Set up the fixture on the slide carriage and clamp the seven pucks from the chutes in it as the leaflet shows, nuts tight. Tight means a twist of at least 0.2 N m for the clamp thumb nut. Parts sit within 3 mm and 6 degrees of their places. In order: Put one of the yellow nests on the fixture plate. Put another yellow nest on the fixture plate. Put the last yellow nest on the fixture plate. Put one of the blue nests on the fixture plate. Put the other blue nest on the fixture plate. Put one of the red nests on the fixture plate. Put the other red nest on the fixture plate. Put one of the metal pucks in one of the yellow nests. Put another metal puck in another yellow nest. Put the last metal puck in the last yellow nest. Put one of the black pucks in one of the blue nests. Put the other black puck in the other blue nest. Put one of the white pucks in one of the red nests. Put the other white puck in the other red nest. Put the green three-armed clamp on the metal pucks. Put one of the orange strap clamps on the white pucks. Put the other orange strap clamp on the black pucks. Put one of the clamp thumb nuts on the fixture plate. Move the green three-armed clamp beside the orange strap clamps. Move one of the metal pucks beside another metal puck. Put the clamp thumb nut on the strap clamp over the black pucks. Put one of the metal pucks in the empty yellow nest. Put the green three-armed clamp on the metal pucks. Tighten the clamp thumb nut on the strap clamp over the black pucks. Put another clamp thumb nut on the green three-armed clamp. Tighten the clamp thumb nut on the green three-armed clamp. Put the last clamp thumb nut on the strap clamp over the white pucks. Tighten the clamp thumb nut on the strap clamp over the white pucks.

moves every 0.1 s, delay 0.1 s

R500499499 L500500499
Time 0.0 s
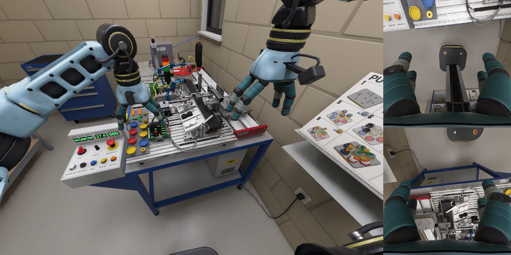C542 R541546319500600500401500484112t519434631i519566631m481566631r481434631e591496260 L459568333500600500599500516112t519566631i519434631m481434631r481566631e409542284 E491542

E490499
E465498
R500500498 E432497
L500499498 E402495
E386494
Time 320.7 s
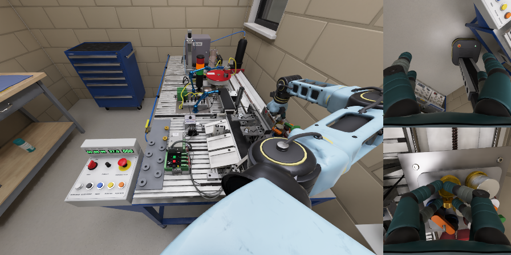C546 R609619382511599507599489497000t519487629i519501625m481516630r481485631e600545304 L389566233500600500570500572112t519566631i519434631m481434631r481566631e394541163 E454546

Rt500503499
Rm500484494r500516493
hold
hold
R501500498501500500500
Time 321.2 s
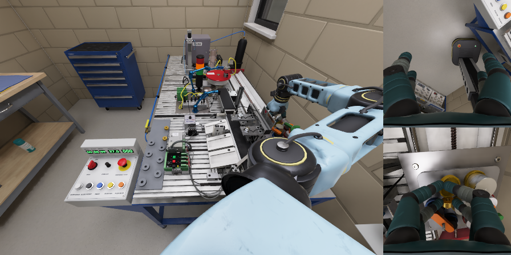C546 R609618382512599507599489497000t519488629i519502626m481516630r481485630e600545304 L389566234500600500570500572112t519566631i519434631m481434631r481566631e394541163 E454546

R501500498503500500500m500484493
R501501498504500500500
R501501498504499500500t500501500i500501500m500485494r500514494
R500502498504499501500t500500501i500502501m500486495r500513495
R500502499504499501500t500497501i500507503m500492497r500507497
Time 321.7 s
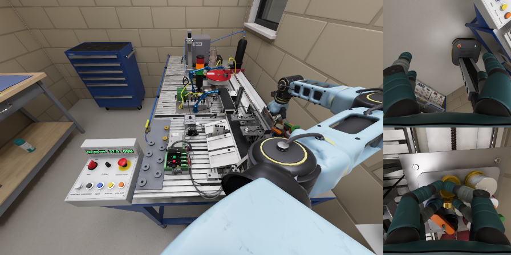C546 R609619382511599512599489497000t519488630i519503626m481516630r481485630e601545302 L389566234500600500570500572112t519566631i519434631m481434631r481566631e394541164 E454546

R501502498505500501500
R501502498505500500500
R501501498504500500500t500502499m500494498r500506498
hold
hold
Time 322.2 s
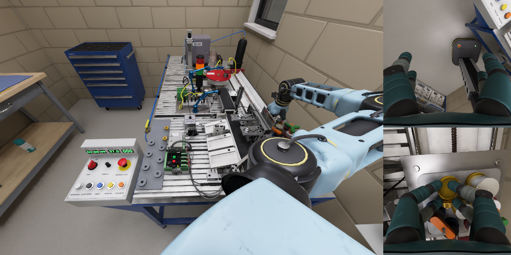C546 R609620382511598517599490497007t519485630i519509628m481517630r481484630e602545299 L389566234500600500570500572112t519566631i519434631m481434631r481566631e394541164 E454546

hold
Rr500507498
Rt500501500m500495499r500505498
Rm500498499r500502499
Rt500499500i500501500m500501500r500499500
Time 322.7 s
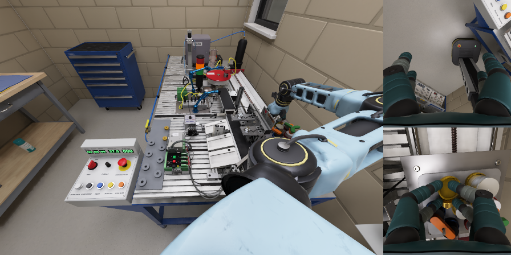C546 R609620382511598518599490497007t519486630i519509629m481517630r481484630e602545299 L389566234500600500570500572112t519566631i519434631m481434631r481566631e394541164 E454546

Rt500498500i500503500m500502500r500498500
Rr500498500
R500500499
Rm500499500
hold
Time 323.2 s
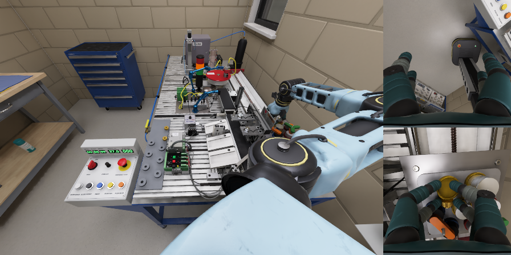C546 R609620382511598517599490497012t519483630i519511629m481519630r481482631e602545299 L389565234500600500570500572112t519566631i519434631m481434631r481566631e394541163 E454546

hold
hold
hold
R501500499
R501501499
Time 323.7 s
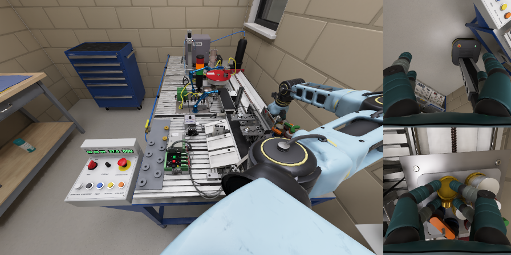C546 R609620382511598517599490497012t519483630i519512629m481518630r481482631e602545299 L389566234500600500570500572112t519566631i519434631m481434631r481566631e394541163 E454546

hold
R501501499
R501502499
hold
hold
